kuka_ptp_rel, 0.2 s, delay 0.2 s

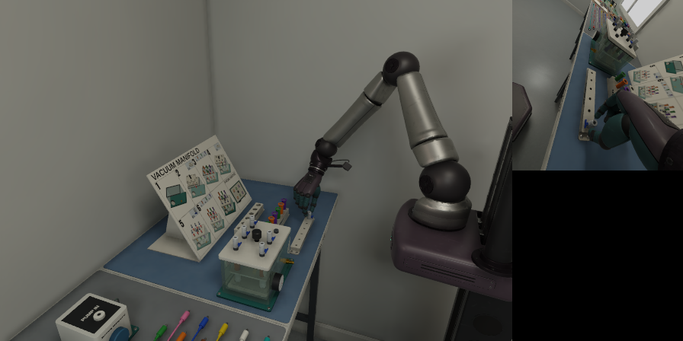R joints 48 43 25 106 27 47 -125, 446 -84 46, 0 0 -100, 23 97 0, 11, tips 15 28 124, 15 65 126, 6 43 74, -10 40 66, -22 39 60. Torso joints 721. Base. Camera 112 912 643, 44 -81 -39, -88 -48 -1

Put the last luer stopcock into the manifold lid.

PTP_REL {A1 0.14, A2 -0.14, A3 0.05, A4 0.25, A5 0.03, A6 -0.06, A7 -0.11}
GRIP(4.0)
SET_thumb({thumb_x 0.0, thumb_y 2.0, thumb_z 0.0})
SET_index({index_x 0.6, index_y -2.8, index_z 0.0})
